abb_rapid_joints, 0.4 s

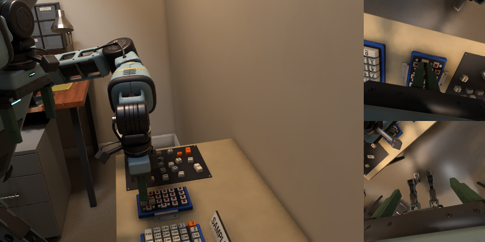R joints 151 32 -81 118 -56 99 -89, 351 -101 282, 0 0 -100, 0 -100 0, 110. L joints 132 9 -109 84 -78 74 -86, 527 4 47, 1 -1 -100, -39 92 -1, 6. Torso joints 348. Base. Camera 802 -652 546, -22 89 -40, 98 21 -6
T_ROB_R: MoveAbsJ [150.6,31.9,-81.0,118.3,-56.0,98.6,-89.0], vmax, fine, tool0;
T_ROB_R: g_MoveTo 110.0;
T_ROB_L: MoveAbsJ [131.9,9.3,-108.6,84.1,-77.6,74.2,-85.8], vmax, fine, tool0;
T_ROB_L: g_MoveTo 5.5;
Set_torso [348.1];
Set_base [0.0,0.0,0.0];

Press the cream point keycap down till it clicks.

T_ROB_R: MoveAbsJ [150.5,31.9,-81.0,118.1,-56.1,98.6,-89.1], vmax, fine, tool0;
T_ROB_L: MoveAbsJ [130.3,9.0,-109.4,83.5,-78.7,73.1,-85.9], vmax, fine, tool0;
T_ROB_L: g_MoveTo 7.8;
Set_base [0.2,-0.1,0.0];
